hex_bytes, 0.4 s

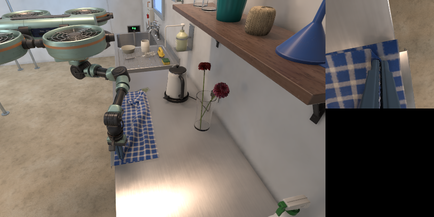R -213 760 600, 0 100 0, -100 0 9, 2. Camera 784, 0 61 79, 100 1 0

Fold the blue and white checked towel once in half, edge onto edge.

80C84382B8057FF7F7C31
